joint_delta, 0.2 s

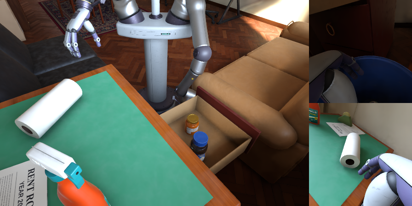R joints -1 25 132 -123 31 146, 538 -220 882, 12 18 -98, 85 -53 1, 93, tips 16 -4 137, 28 106 138, 5 107 138, -17 107 134. L joints 28 115 70 -31 -41 2, 427 145 263, -2 -41 -91, -100 3 0, 71, tips 16 -8 136, 26 -94 138, 6 -95 138, -16 -95 134. Camera 1211 156 1255, -70 -11 -70, -12 99 -3

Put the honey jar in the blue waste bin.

R500500500500500500501t500501500i500500500m500500500r500500500 L495493522508484494502t500500500i500499500m500500500r500499500
